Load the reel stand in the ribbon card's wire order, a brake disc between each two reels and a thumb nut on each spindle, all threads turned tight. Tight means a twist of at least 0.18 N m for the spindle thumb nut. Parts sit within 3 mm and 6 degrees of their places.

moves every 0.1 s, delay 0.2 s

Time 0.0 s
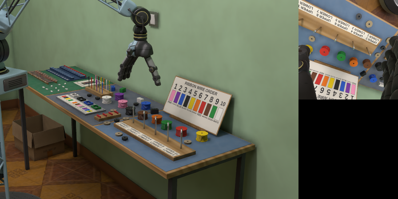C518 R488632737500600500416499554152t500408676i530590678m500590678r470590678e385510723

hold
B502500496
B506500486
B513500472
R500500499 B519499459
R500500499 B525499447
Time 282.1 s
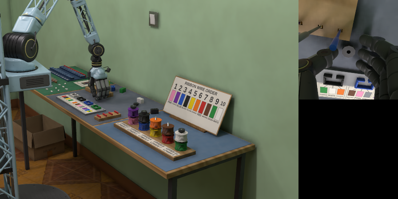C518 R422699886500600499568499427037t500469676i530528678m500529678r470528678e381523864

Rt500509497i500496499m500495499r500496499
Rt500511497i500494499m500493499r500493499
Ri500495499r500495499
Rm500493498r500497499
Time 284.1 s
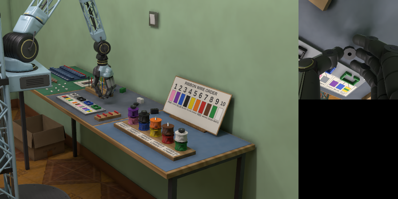C518 R432692868500600500593500464023t500479675i530517677m500525679r470516676e394515847

R525488458499468500500
R525489459499469500500
R523490460499469500500
R523490460500468500500
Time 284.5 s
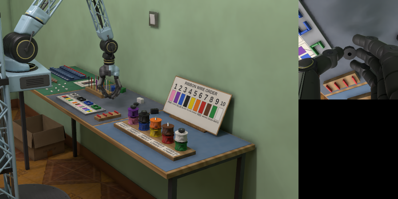C518 R444685848500600500599500516023t500479675i530517677m500525679r470515676e405509828

R523489462500468500500
R522490463499469500500
R521490464499469500500
R521490464500469500500
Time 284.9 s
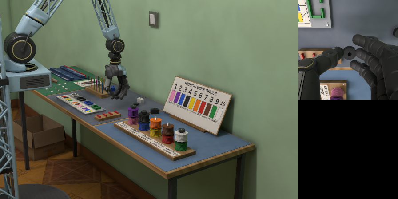C518 R453682833500600500584500554023t500479675i530517677m500525679r470515676e412506810

R521490463500469500500
R521491463500469500500
R521491464499468500500
R522490463499468500500
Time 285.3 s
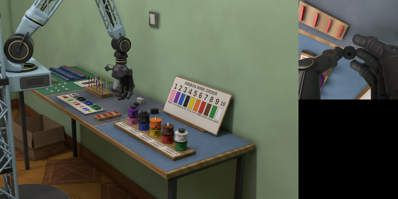C518 R463677816500600500547500588023t500479675i530517677m500525679r470515676e415505793

R522490463500468500500
R522490463500468500500
R522490461500467500500
R523489461499467500500
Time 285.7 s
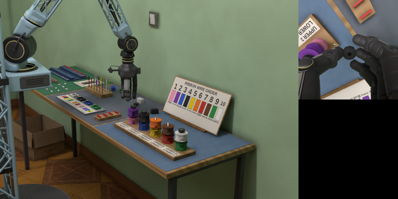C518 R472673801500600500501500600023t500479675i530517677m500525679r470515676e417505776

R523489459499467500500
R525489458500466500500t500506499i500499500m500488496
R526489455500465500500
R528488452500465500500
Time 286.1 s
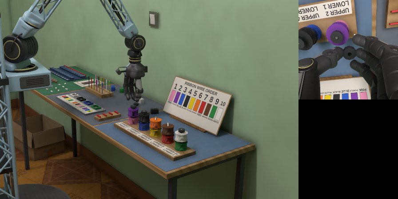C518 R482668784500600500454500589023t500479675i530517677m500525679r470515676e417506759

R529489450500465500500
R531490447500465500500
R532494444499465500500
R530500448499467499500
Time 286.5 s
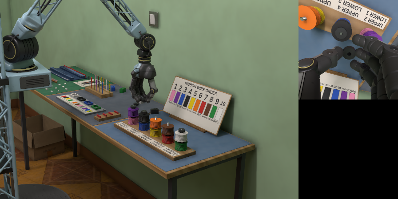C518 R494664764499600500416499555023t500478676i530516677m500524679r470515676e416511739

R523509461500471499500
R514513476500478499500
R506509490499489500500m500489497
R501503498499497500500t500506498
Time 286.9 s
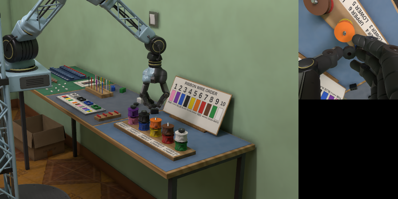C518 R505664746500600500401499517023t500478676i530516677m500524678r470515676e417521722

hold
R500500500500500499500
hold
hold
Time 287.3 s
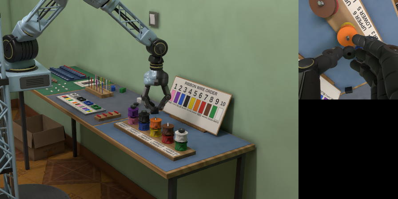C518 R506666743499600500400499507023t500478676i530516677m500524679r470515676e419524720

R501507492501500501500
R502513484501500502500
R501515486
R500511496
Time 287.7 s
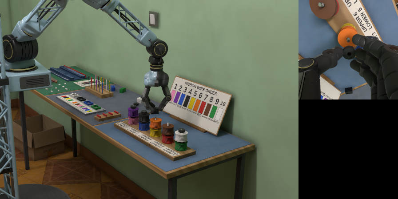C518 R506668741499600501400499506023t500478676i530516677m500524679r470515676e419525719

R500508502500500500500
R501507501
R500505499
hold
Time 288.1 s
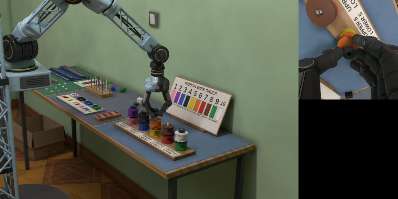C518 R507672739498600501400498506023t500478676i530516677m500524679r470515676e421529716

hold
hold
R500502500499500499500
R500504500499500498500
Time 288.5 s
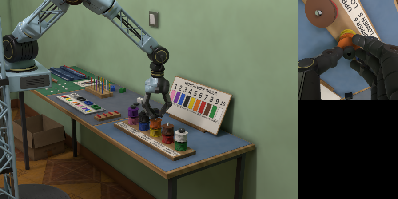C518 R507674739498600501400498506023t500478676i530516677m500524679r470515676e421530716

R500505501
R500505500500503499500
R500503500500520500500
R499500500500538500500
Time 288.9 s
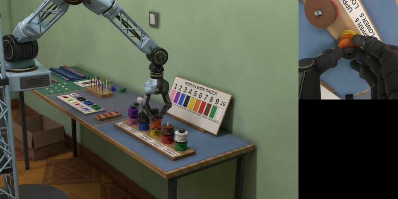C518 R507675739500600500400500506023t500478676i530516677m500524679r470515676e422530717

R499500500500548500500
R499500500500551499500
R499500500500552500500
R499500501500552500500
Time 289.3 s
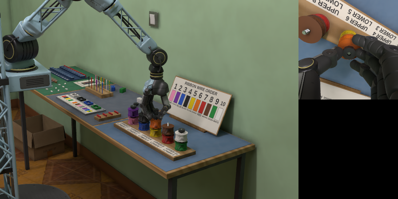C518 R506676738500600500418500558023t500478676i530516677m500524678r470515676e423527723

R500500501500552500500
R500500501500552500500
R500500501500552500500
R500500501499552500500
